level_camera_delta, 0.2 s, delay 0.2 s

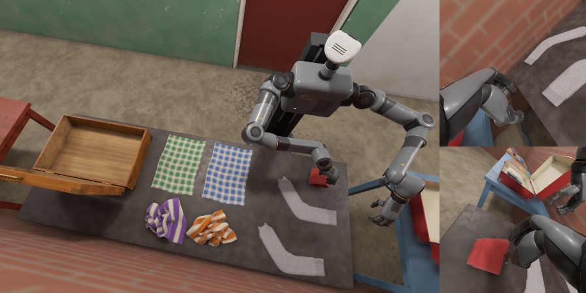R 621 1109 303, 3 100 -1, 88 -3 -48, 28, tips 17 24 124, 26 69 125, 6 69 125, -15 70 121. L 777 1030 97, 0 100 0, 32 0 95, 45, tips 17 -16 123, 26 -78 124, 6 -78 124, -15 -77 121. Base. Camera 1999, 2 92 39, 100 -3 0

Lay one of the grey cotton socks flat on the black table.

R455489489500510500526t500486500i501514500m500514500r499514500 L473502485500496500496t500496500i500501500m500501500r500502500 B500500500
